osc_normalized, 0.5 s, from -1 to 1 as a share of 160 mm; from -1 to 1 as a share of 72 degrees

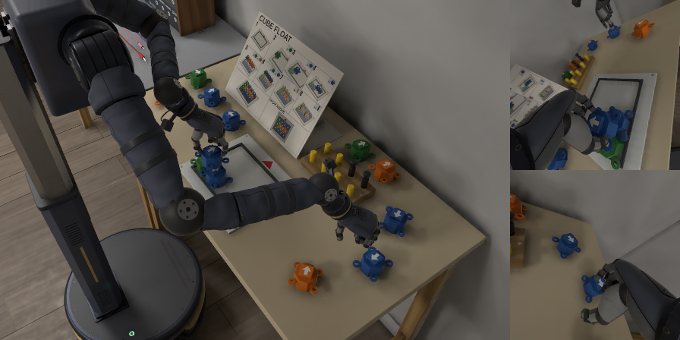R 494 -593 87, 0 1 -100, 80 -60 0, 41, tips 15 8 124, 15 85 125, 6 43 74, -10 40 66, -22 39 60. L 310 -166 116, 0 1 -100, -79 61 0, 34, tips 15 -13 124, 15 -78 125, 6 -45 63, -10 -42 57, -22 -42 52. Camera -74 -1062 1089, 34 58 -74, 86 -51 0

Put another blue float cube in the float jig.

[0.128, -0.299, -0.048, 0.001, 0.005, 0.009, 0.13, 0.000, 0.000, 0.000, 0.000, 0.000, 0.000, 0.000, 0.000, 0.000, 0.000, 0.000, 0.000, 0.000, 0.000, 0.000, 0.017, -0.488, -0.006, 0.001, 0.004, -0.047, 0.62, 0.000, 0.000, 0.000, 0.000, 0.000, 0.000, 0.000, 0.000, 0.000, 0.000, 0.000, 0.000, 0.000, 0.000, 0.000]
